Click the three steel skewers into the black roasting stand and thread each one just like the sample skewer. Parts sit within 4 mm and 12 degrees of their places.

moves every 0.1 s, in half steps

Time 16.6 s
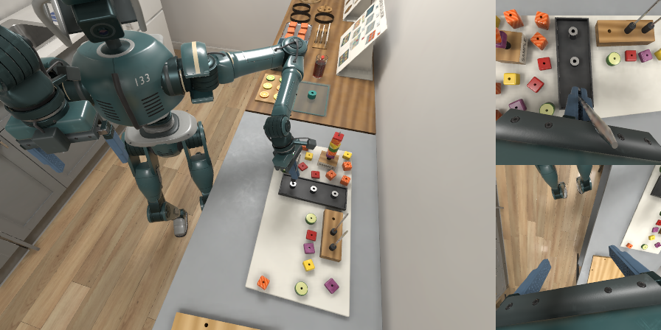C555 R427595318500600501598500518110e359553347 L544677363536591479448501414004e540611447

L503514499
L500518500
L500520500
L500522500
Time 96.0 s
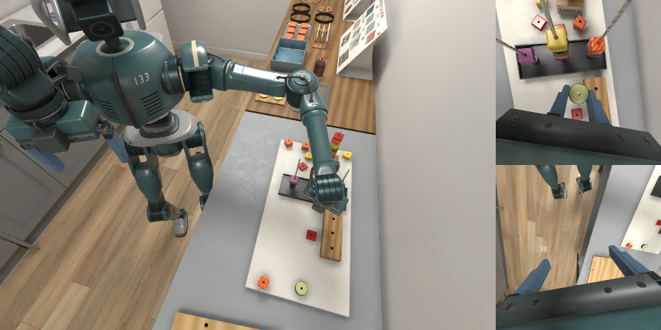C555 R427595319500600501598500518110e359553347 L562670337521593531583500444033e541607393

L538406528502470501500
L540408529502470501500e500472511
L544418533501472498500e500472509
L548432535501476498500e500478511
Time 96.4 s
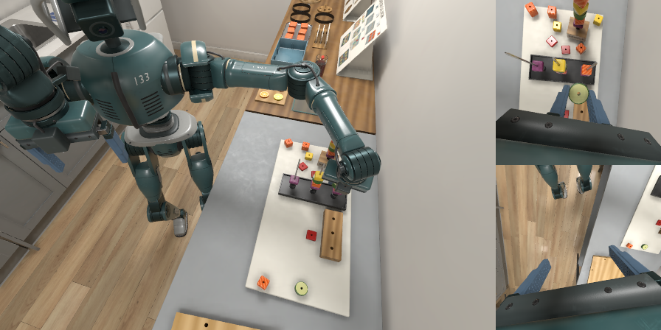C555 R427595319500600501598500518110e359553347 L570651343514593535593501463033e541602396

L544462533500482500500e501488507
L536488527502488501500
L521500516
L507500503
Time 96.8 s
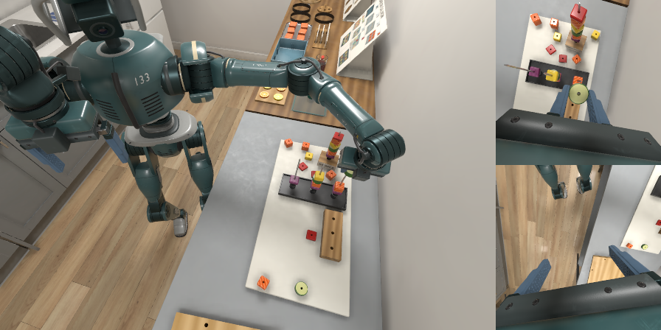C555 R427595319500600501598500518110e359553347 L577646348510592537596501472033e541600397

hold
hold
hold
L506504516499500497500
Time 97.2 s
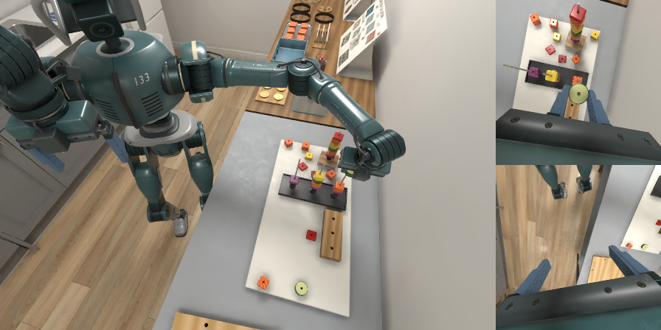C555 R427595319500600501598500518110e359553347 L577646348510592537596501472033e541600397

L510506531
L510510531498498499500
L506512516
L502516505
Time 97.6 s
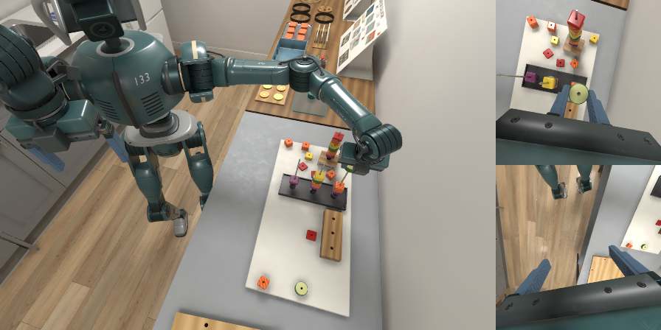C555 R427595319500600501598500518110e359553347 L579648353511593536596499473033e543602402

L500520500
L500526500
L500534500
L500556500
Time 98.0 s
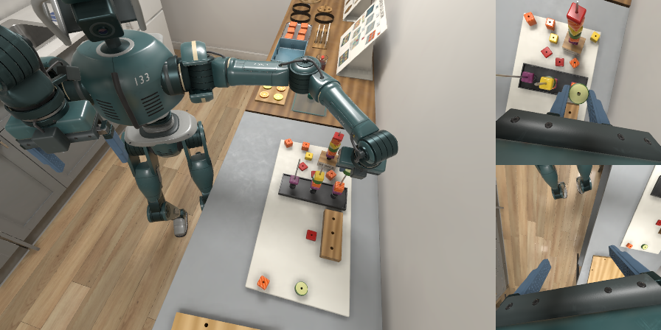C555 R427595319500600501598500518110e359553347 L579653353511592537596500473033e543603403

L498574499
L500584500
L500578500
L500554500
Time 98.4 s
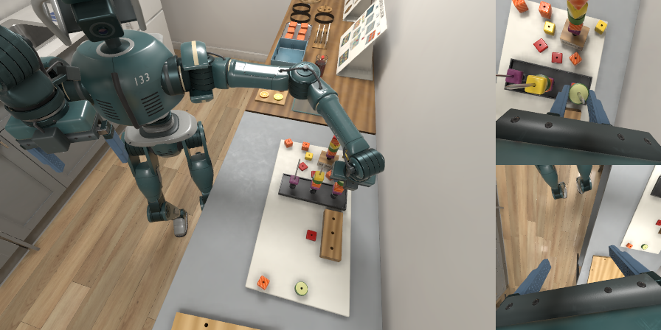C555 R427595319500600501598500518110e359553347 L579670354511592537596500473033e543608402

L500526500500500500520
L500508500
hold
hold
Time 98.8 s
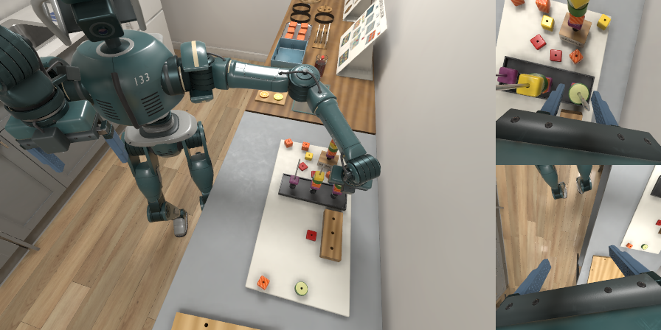C555 R427595319500600501598500518110e359553347 L579673354511592537596500473051e543609401

hold
hold
L502472501
L503446508
L516434533
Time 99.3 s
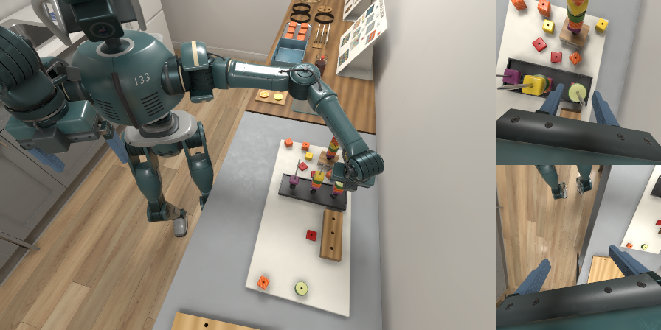C555 R427595318500600501598500518110e359553347 L579668354511592537596500473053e544607403

L530438560
L543450581
L545462590
L548472594497504501500
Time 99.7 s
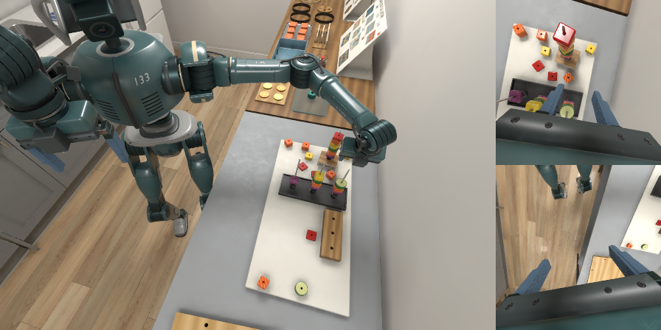C555 R427595319500600501598500518110e359553347 L587657369511592537596500473053e545607416

L548476594493508501488
L548488594488512503500
L546502593484514506500
L540530582481518509500
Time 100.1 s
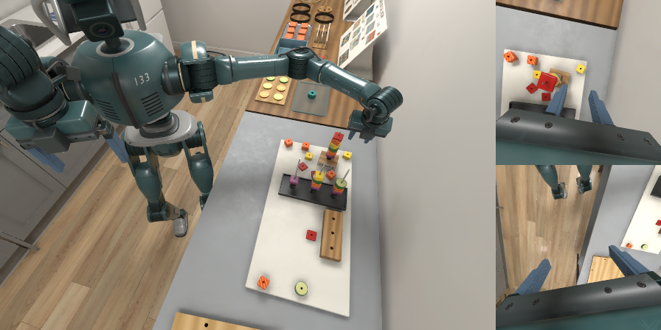C555 R427595319500600501598500518110e359553347 L595654386511595529594500467041e544612432

L534556566481520509500
L522584543480520511500e483528547
L512600523478520510500e490528533
L506604507478518510500
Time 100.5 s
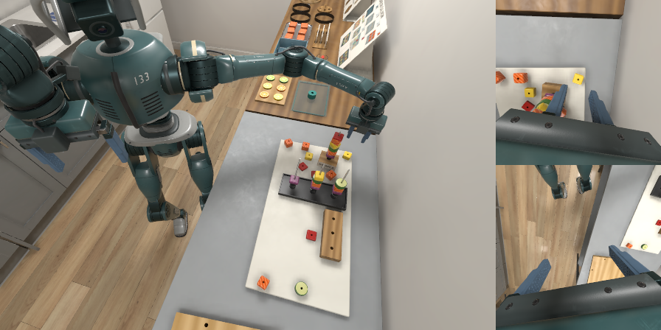C555 R427595319500600501598500518110e359553347 L601670399506599511588500452041e542617442

L503598503482516510500
L500578500488512508500
L500552500491508505500
L500526500
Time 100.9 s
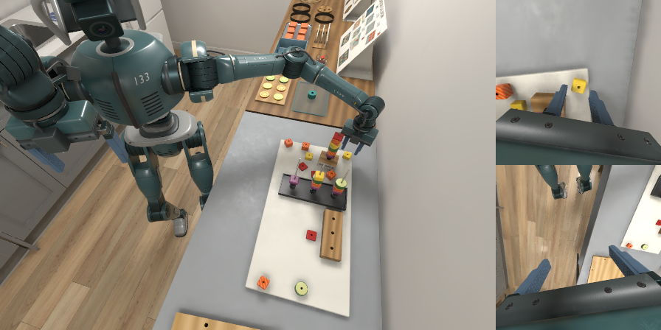C555 R427595319500600501598500518110e359553347 L602687399501600502583500444041e542618442

hold
hold
hold
L499520497
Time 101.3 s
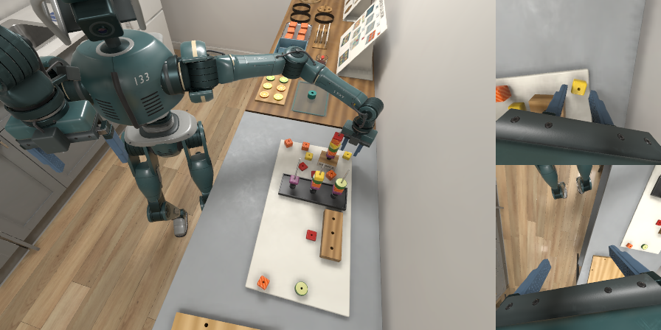C555 R427595319500600501598500518110e359553347 L602688399500600501583500444041e542618442

L501538498
L501538498
L502524501
L500512500
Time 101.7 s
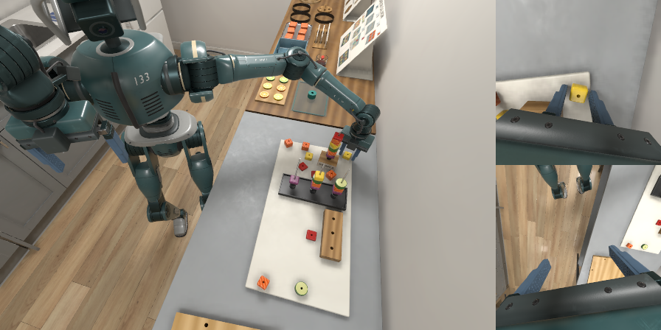C555 R427595319500600501598500518110e359553347 L602695399500600501583500444041e543617439

hold
hold
L500500500500500500484
hold
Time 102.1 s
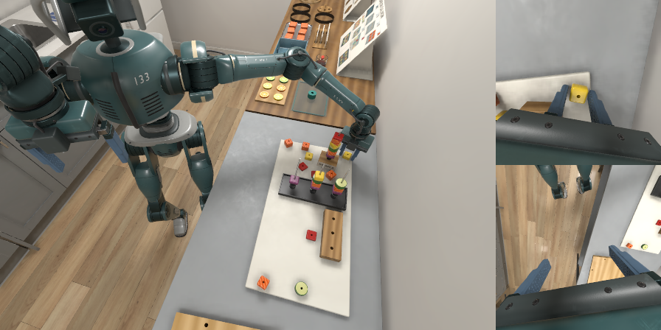C555 R427595319500600501598500518110e359553347 L602695399500600501583500444033e543617439

hold
hold
L500498500
L500488500499500502496
L500474500499504502500
